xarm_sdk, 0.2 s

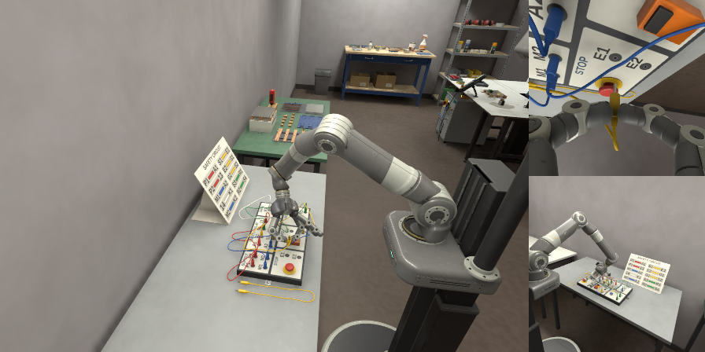R 501 -83 966, -22 60 -77, -95 -31 3, 4, tips 0 -17 159, 30 126 156, 0 11 161, -30 126 156. Base. Camera 492 886 1844, 10 -85 -51, -99 -13 2
arm.set_servo_cartesian([500.8, -83.3, 965.7, 178.0, 39.6, -72.9])
arm.set_gripper_position(22)
arm.move_thumb(0.0, -16.6, 158.9)
arm.move_index(30.3, 126.1, 155.6)
arm.move_middle(0.0, 10.7, 160.8)
arm.move_ring(-30.3, 125.5, 155.7)
base.move(0.0, 0.0, 0.0)

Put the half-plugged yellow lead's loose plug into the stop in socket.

arm.set_servo_cartesian([500.9, -83.3, 938.6, 177.9, 40.0, -73.6])
arm.set_gripper_position(0)
arm.move_thumb(0.0, -4.5, 151.0)
arm.move_index(30.3, 125.9, 155.8)
arm.move_middle(0.0, -7.3, 148.7)
arm.move_ring(-30.3, 125.3, 155.8)
